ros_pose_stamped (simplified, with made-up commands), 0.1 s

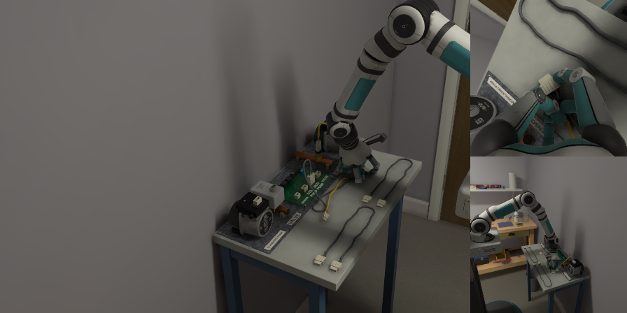R 532 -189 12, -19 -46 -87, 32 81 -49, 39, tips 0 28 100, 22 -5 146, 16 22 108, -16 22 108, -18 -3 144. Base. Camera -16 1241 1010, 52 -68 -52, -82 -56 -9
pose: {position: {x: 0.5322, y: -0.1888, z: 0.0125}, orientation: {x: -0.184, y: -0.949, z: 0.250, w: 0.052}}
gripper: {position: 0.0389}
thumb: {thumb_x: 0.0000, thumb_y: 0.0279, thumb_z: 0.0998}
index: {index_x: 0.0224, index_y: -0.0053, index_z: 0.1455}
middle: {middle_x: 0.0160, middle_y: 0.0218, middle_z: 0.1082}
ring: {ring_x: -0.0160, ring_y: 0.0221, ring_z: 0.1081}
little: {little_x: -0.0177, little_y: -0.0034, little_z: 0.1443}
base: {forward: 0.0000, left: 0.0000, turn_left: 0.000}

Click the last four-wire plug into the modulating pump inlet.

pose: {position: {x: 0.5297, y: -0.1896, z: 0.0204}, orientation: {x: -0.191, y: -0.950, z: 0.244, w: 0.043}}
gripper: {position: 0.0388}
thumb: {thumb_x: 0.0000, thumb_y: 0.0279, thumb_z: 0.0999}
index: {index_x: 0.0085, index_y: -0.0039, index_z: 0.1388}
middle: {middle_x: 0.0161, middle_y: 0.0218, middle_z: 0.1088}
ring: {ring_x: -0.0160, ring_y: 0.0219, ring_z: 0.1089}
little: {little_x: -0.0041, little_y: -0.0033, little_z: 0.1369}
base: {forward: -0.0001, left: 0.0002, turn_left: 0.000}
